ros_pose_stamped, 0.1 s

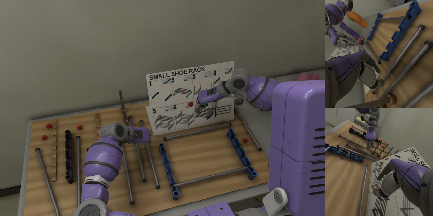R 583 -16 173, -1 0 -100, 34 94 -1, 16, tips 15 25 124, 15 68 126, 6 43 74, -10 41 66. L 558 272 89, 43 -3 -90, 12 99 3, 12, tips 15 -28 125, 15 -66 126, 6 -43 74, -10 -40 66. Base. Camera 18 352 982, 60 -19 -77, -26 -96 3
right_pose: {position: {x: 0.5829, y: -0.0156, z: 0.1725}, orientation: {x: -0.174, y: -0.985, z: 0.003, w: 0.002}}
right_gripper: {position: 0.0156}
right_thumb: {thumb_x: 0.0153, thumb_y: 0.0252, thumb_z: 0.1242}
right_index: {index_x: 0.0152, index_y: 0.0681, index_z: 0.1257}
right_middle: {middle_x: 0.0063, middle_y: 0.0434, middle_z: 0.0743}
right_ring: {ring_x: -0.0100, ring_y: 0.0406, ring_z: 0.0660}
left_pose: {position: {x: 0.5584, y: 0.2723, z: 0.0893}, orientation: {x: 0.061, y: 0.974, z: 0.000, w: 0.220}}
left_gripper: {position: 0.0122}
left_thumb: {thumb_x: 0.0152, thumb_y: -0.0276, thumb_z: 0.1245}
left_index: {index_x: 0.0149, index_y: -0.0663, index_z: 0.1257}
left_middle: {middle_x: 0.0064, middle_y: -0.0433, middle_z: 0.0744}
left_ring: {ring_x: -0.0100, ring_y: -0.0398, ring_z: 0.0655}
base: {forward: 0.0000, left: 0.0000, turn_left: 0.000}

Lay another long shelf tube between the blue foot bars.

right_pose: {position: {x: 0.5829, y: -0.0157, z: 0.1724}, orientation: {x: -0.174, y: -0.985, z: 0.003, w: 0.002}}
right_gripper: {position: 0.0153}
right_thumb: {thumb_x: 0.0156, thumb_y: 0.0255, thumb_z: 0.1243}
right_index: {index_x: 0.0155, index_y: 0.0675, index_z: 0.1256}
right_middle: {middle_x: 0.0061, middle_y: 0.0440, middle_z: 0.0745}
right_ring: {ring_x: -0.0100, ring_y: 0.0406, ring_z: 0.0661}
left_pose: {position: {x: 0.5729, y: 0.2898, z: 0.0726}, orientation: {x: 0.012, y: 0.971, z: 0.000, w: 0.239}}
left_gripper: {position: 0.0121}
left_thumb: {thumb_x: 0.0149, thumb_y: -0.0278, thumb_z: 0.1245}
left_index: {index_x: 0.0149, index_y: -0.0653, index_z: 0.1256}
left_middle: {middle_x: 0.0062, middle_y: -0.0433, middle_z: 0.0736}
left_ring: {ring_x: -0.0100, ring_y: -0.0398, ring_z: 0.0656}
